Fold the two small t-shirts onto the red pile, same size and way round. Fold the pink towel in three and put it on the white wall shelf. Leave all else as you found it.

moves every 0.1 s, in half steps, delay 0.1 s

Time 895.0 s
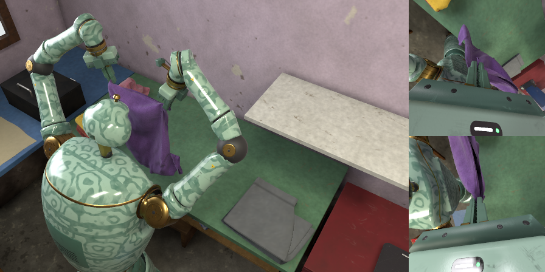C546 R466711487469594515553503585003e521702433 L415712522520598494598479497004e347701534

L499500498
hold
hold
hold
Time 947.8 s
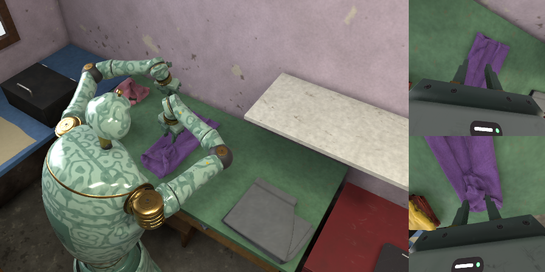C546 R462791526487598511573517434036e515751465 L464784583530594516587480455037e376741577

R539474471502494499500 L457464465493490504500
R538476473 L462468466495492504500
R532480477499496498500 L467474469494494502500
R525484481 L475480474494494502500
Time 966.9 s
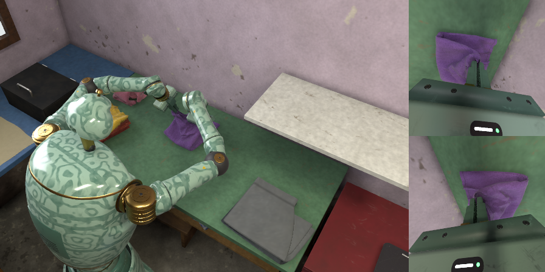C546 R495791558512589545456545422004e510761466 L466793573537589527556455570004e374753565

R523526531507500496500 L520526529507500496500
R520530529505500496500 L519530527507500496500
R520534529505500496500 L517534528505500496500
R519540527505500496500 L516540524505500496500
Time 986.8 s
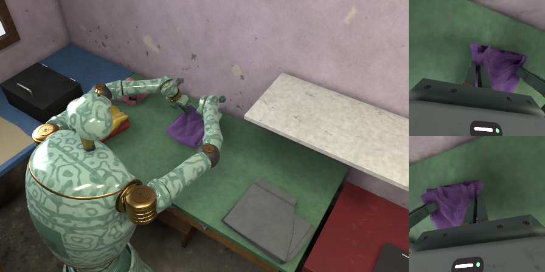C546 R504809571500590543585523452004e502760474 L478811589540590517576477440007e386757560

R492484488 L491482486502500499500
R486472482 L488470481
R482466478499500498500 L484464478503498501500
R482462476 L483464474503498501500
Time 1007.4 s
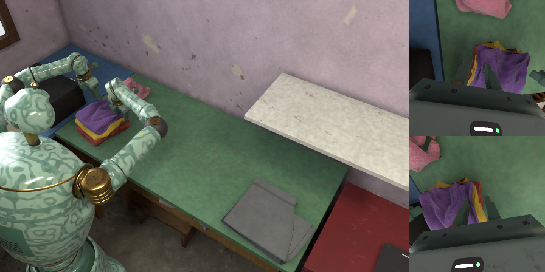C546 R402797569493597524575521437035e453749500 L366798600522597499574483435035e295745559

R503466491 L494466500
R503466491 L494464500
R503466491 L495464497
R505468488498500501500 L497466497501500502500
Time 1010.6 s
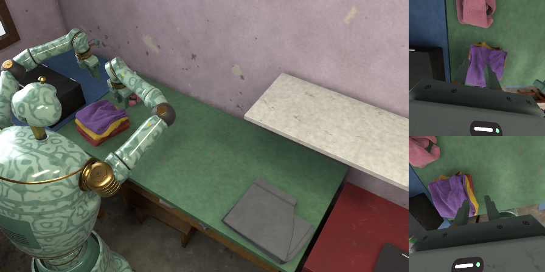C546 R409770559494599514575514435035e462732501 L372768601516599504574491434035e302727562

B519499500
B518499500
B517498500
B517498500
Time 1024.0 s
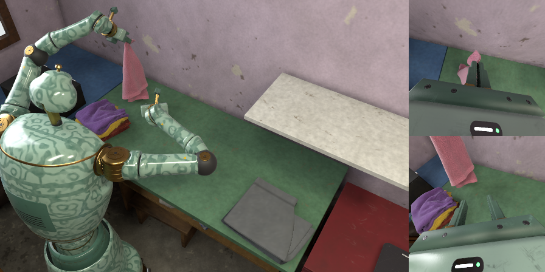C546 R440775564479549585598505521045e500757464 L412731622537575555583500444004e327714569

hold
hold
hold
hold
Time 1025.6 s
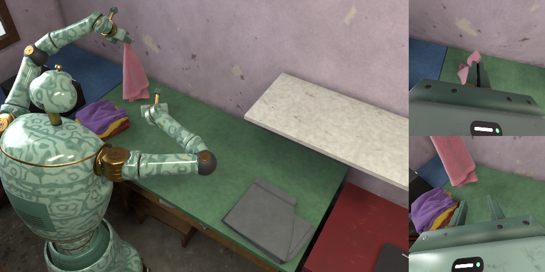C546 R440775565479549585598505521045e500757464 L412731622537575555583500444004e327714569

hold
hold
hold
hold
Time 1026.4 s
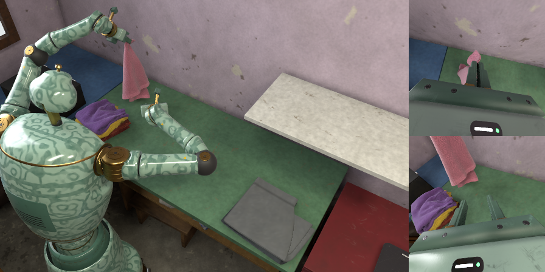C546 R440775565479549585598505521045e500757464 L412731622537575555583500444004e327714569

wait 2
R499492498 L499492496
R499480496e497498499 L498478494502500499500e500484494
R499464496e493498498 L498462494e501468485
R499452496502500499500e491492499 L496448495e506456479
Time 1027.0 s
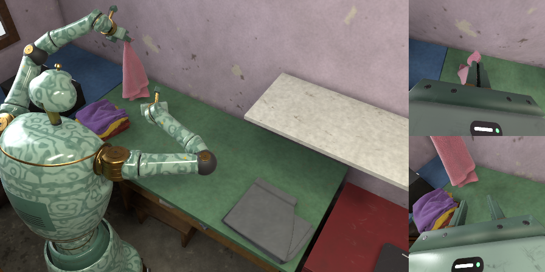C546 R440772564479549585598505521045e499757464 L412727621538574555583500444004e327712569

R499452496e490486501 L497448497e508458479
R500458500e492482501 L499458498e507462483
R500462500e491480499 L500462500e507464483
R499462498e491480499 L500462500e505464484
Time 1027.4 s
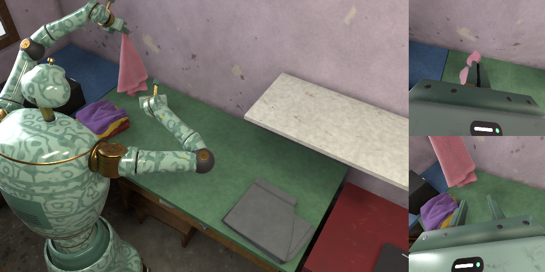C546 R440762564479549585598505521045e498754464 L412717621538574555583500444004e329703564

R499460498e490478501 L499460498e507462483
R500462500e490478501 L500462500e508464485
R500462500e490478501 L499462503e508464485
R500464500e490480501 L500464500e510464484
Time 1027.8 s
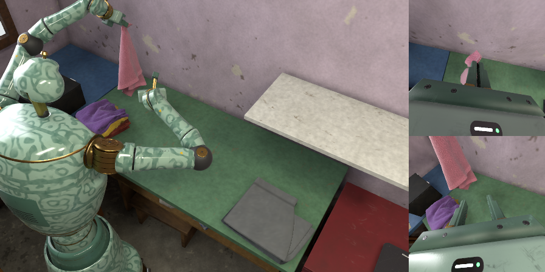C546 R440754564479549585598505521045e495749463 L412709621538574555583500444004e331695560

R500468500e488484502 L500466500e510468486
R501476502e487488500 L501476502e506472492
R501490502498500501500e490500501 L501492502e501482497
hold
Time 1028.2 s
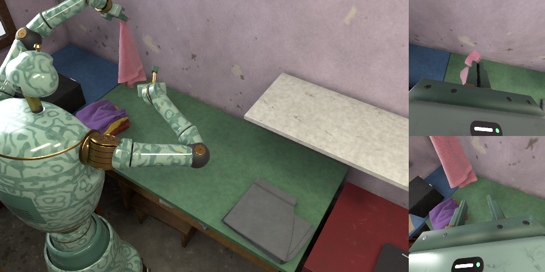C546 R440747564479549585598505521045e493746463 L412703621538574555583500444004e333688557

R500502500
L500496500
hold
hold
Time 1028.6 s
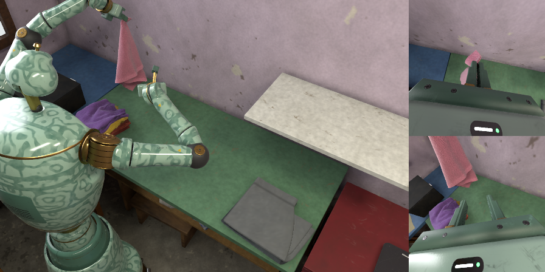C546 R440748565479549584598506521045e492747463 L413703622537574555583500444004e333687558

hold
hold
hold
B499496498
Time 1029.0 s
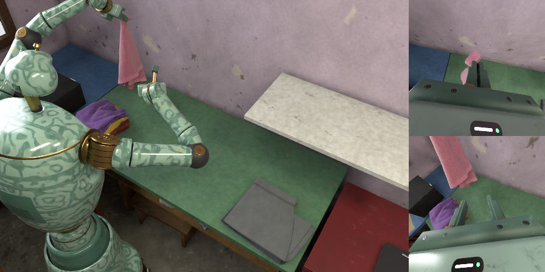C546 R440748565479549584598506521045e492747463 L413703622537574555583500444004e333687557

B498489493
B497479487
B495471482
B494464478
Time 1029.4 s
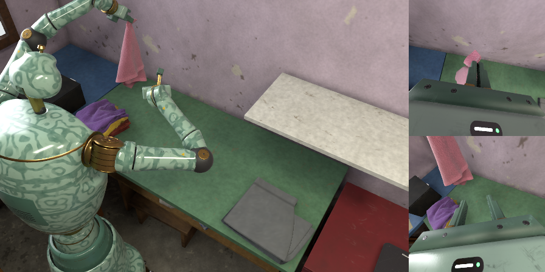C546 R449748559481549585598505518045e497747458 L422703617539574554581500441004e339687555

B493458475
B492455473
B492454471
B492455472
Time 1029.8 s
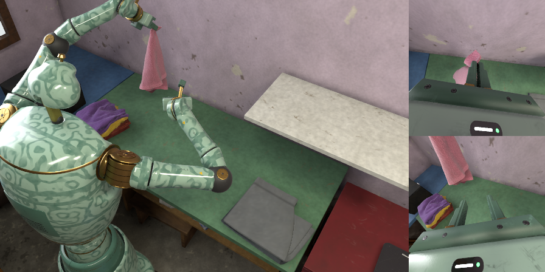C546 R473748541488549586599506511045e512747437 L451703600543574551576500435004e362687546

B492457474
B493462477
B495468480
B496476485
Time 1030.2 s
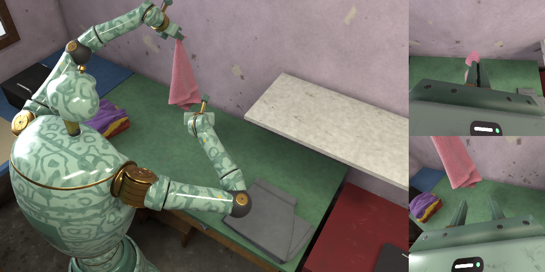C546 R495748521495549587600506503045e526747414 L478703582547574548571501430004e385687535

B498485491
B499494496
hold
hold
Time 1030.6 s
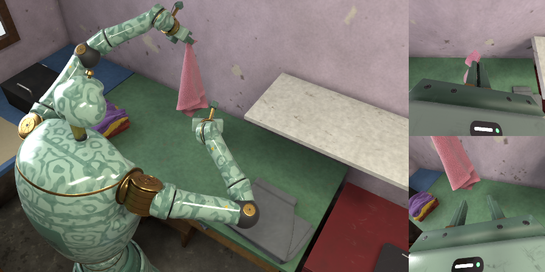C546 R501748514497549587600506501045e531747405 L486703576548574547569500428004e394687530

hold
hold
hold
hold
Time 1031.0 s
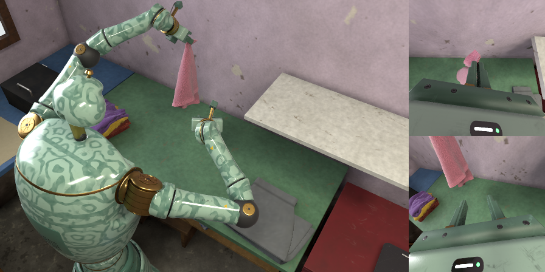C546 R501748515497549587600506501045e531747405 L486703576548574546569500428004e394687530

hold
hold
hold
hold
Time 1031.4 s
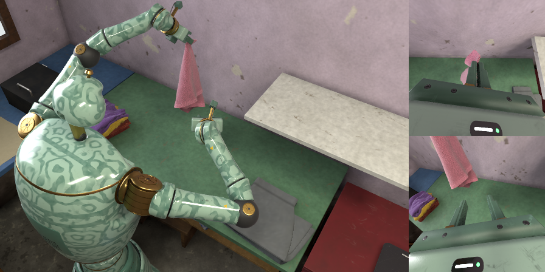C546 R501748515497549587600506501045e531747405 L485703576548574546569500428004e394687530

hold
hold
hold
hold
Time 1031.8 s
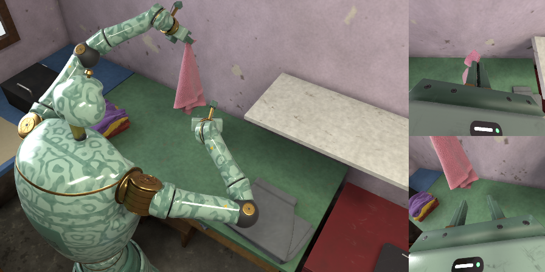C546 R501748515497549587600506501045e531747405 L485703576548574546569500428004e394687530

hold
hold
hold
hold
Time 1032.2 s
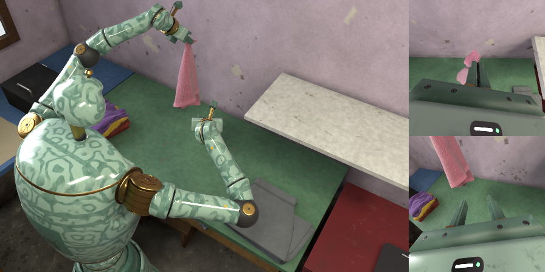C546 R501748515497549587600506501045e531747405 L485703576548574546569500428004e394687530

hold
hold
hold
hold
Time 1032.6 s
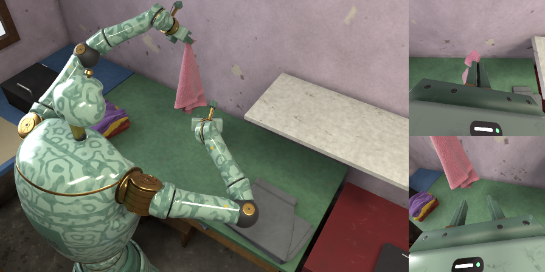C546 R501748515497549587600506501045e531747405 L485703576548574546569500428004e394687530

hold
hold
hold
hold
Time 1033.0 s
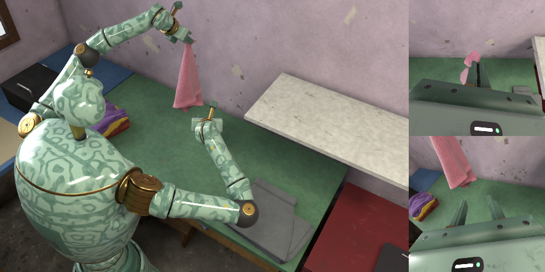C546 R501748515497549587600506501045e531747405 L485703576548574546569500428004e394687530

hold
hold
hold
hold
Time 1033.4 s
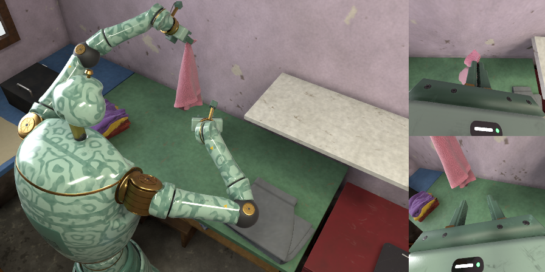C546 R501748515497549587600506501045e531747405 L485703576548574546569500428004e394687530

hold
hold
hold
hold
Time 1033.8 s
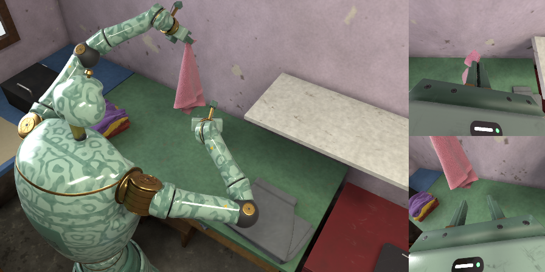C546 R501748515497549587600506501045e531747405 L485703576548574546569500428004e394687530

hold
hold
hold
hold
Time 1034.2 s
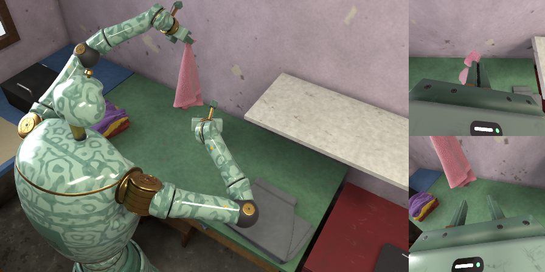C546 R501748515497549587600506501045e531747405 L485703576548574546569500428004e394687530

hold
hold
hold
hold
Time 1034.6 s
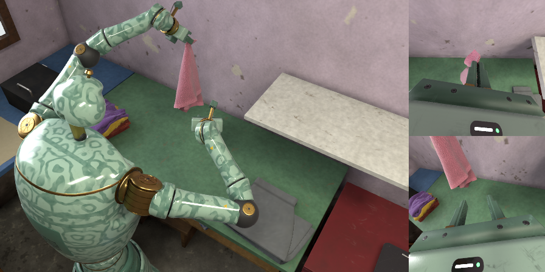C546 R501748515497549587600506501045e531747405 L485703576548574546569500428004e394687530

hold
hold
hold
hold
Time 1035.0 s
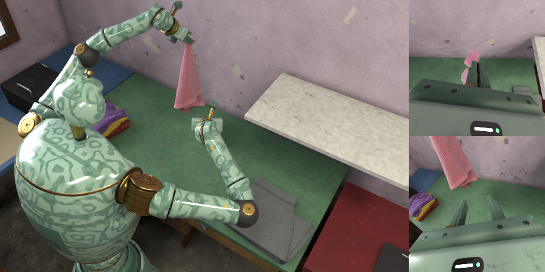C546 R501748515497549587600506501045e531747405 L485703576548574546569500428004e394687530

hold
hold
hold
hold
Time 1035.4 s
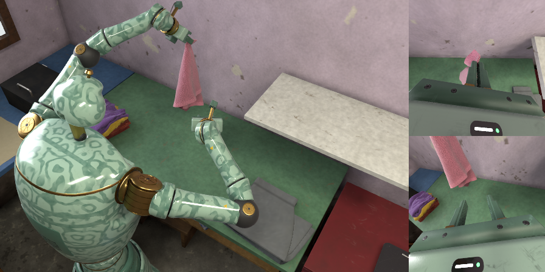C546 R501748515497549587600506501045e531747405 L485703576548574546569500428004e394687530

hold
hold
hold
hold
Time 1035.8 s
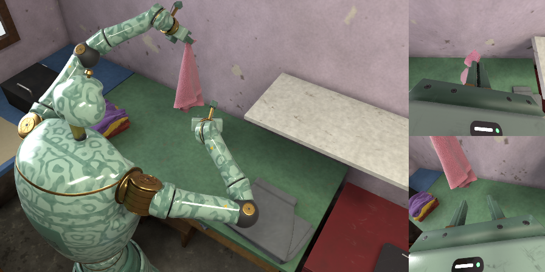C546 R501748515497549587600506501045e531747405 L485703576548574546569500428004e394687530

hold
hold
R492488496502496499500 L487498492500506500500
R486474490504490499500 L471498482500514500500
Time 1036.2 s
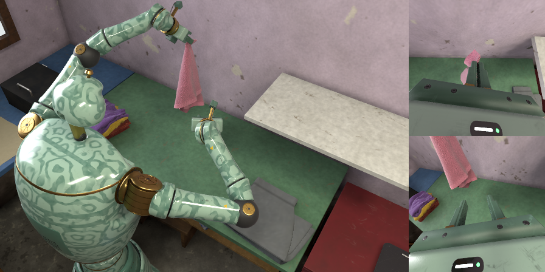C546 R501748515496549587600506501045e531747405 L485703576548574546569500428004e394687530

R477460487504484501500 L456496474500520500500
R472452484506480500500 L447496467500526500500
R472452486508480499500 L447498465498530501500
R475454487508480499500 L450498468498530501500
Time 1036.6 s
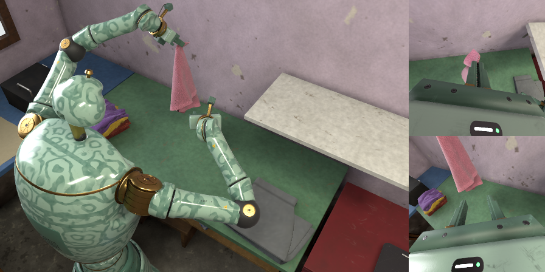C546 R496739512486545588599505514045e531744403 L476703570556574538556501417003e380686537

R477454493506480500500 L457498470500528500500
R480456498506480500500 L461498471500530500500
R482458502506482500500 L464498474498530501500
R482462504504484501500 L467500477498530501500
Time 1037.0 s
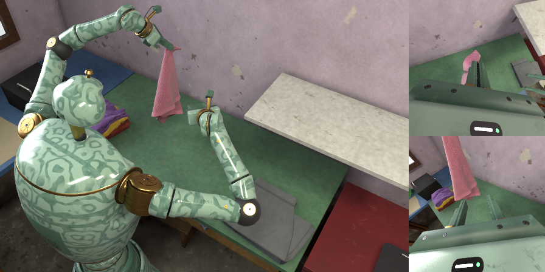C546 R491729510472541587596503529045e532742404 L466703564563574525537500407003e366688543

R485462505504486501500 L469500476500530500500
R485462505504488501500 L471500476500530500500
R485462505504488501500 L472498478501528502500
R485464505504486501500 L474498479500528500500
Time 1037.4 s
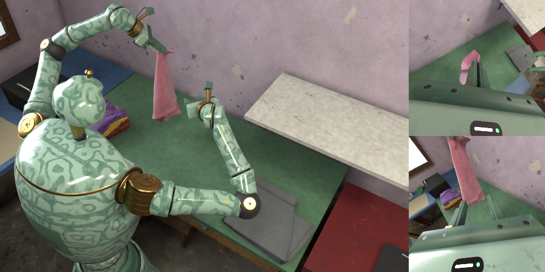C546 R488721512463538585592503539045e532740409 L460703559566574511515500401003e358692545

R485466505506486500500 L476500478500528500500
R487468504506488500500 L479500481500528500500
R486472502504488499500 L482498485500526500500
R488476502504490499500 L487498487500524500500
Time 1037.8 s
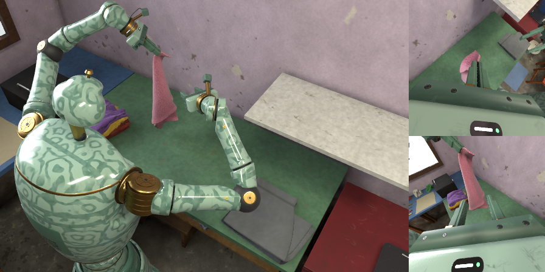C546 R484714513454535582588501548045e532739414 L455703554567574497495500400003e354694547

R492482502503492501500 L492500490500518500500
R496490501503496501500 L496500493498510501500
R496494499502498499500 L499498496500506500500
hold
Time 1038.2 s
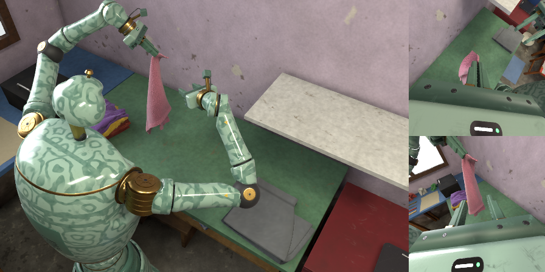C546 R483710513450533580585500553045e532738417 L453703553566574488483500401003e354696547

hold
R500500500
hold
hold
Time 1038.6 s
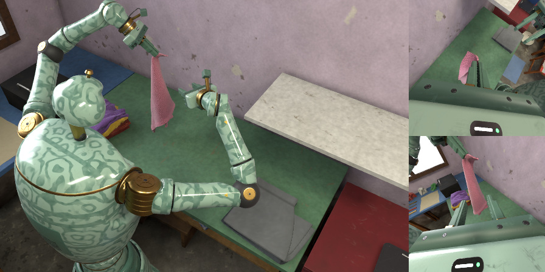C546 R483710513450533580585500553045e532738417 L454703553566574488482500402003e354696547

hold
hold
hold
hold
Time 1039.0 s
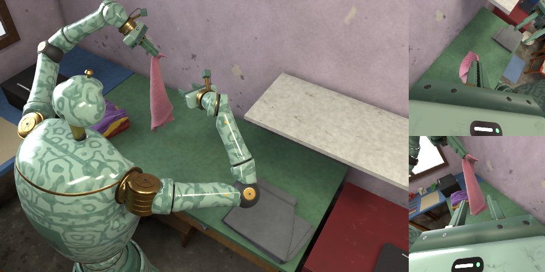C546 R483710513450533580585500553045e532738417 L454703553566574488483500402003e354696547

hold
hold
hold
hold
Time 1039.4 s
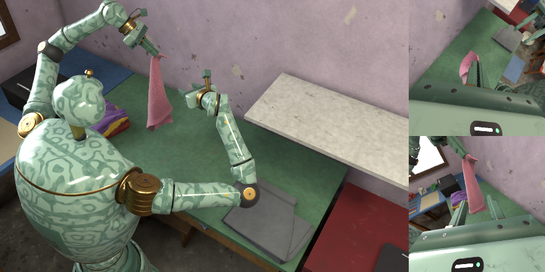C546 R483710513450533580585500553045e532738417 L454703553566574488483500402003e354696547

hold
hold
hold
hold
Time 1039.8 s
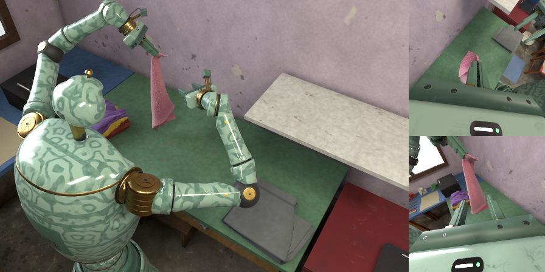C546 R483710513450533580585500553045e532738417 L454703553566574488483500402003e354696547

hold
hold
hold
hold
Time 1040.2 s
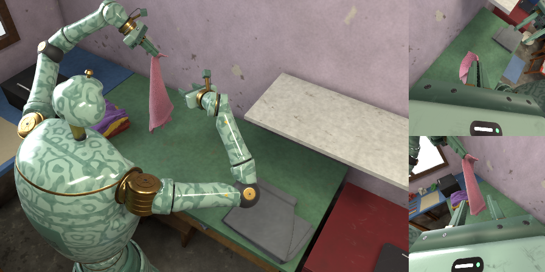C546 R483710513450533580585500553045e532738417 L454703553566574488483500402003e354696547

hold
hold
hold
hold
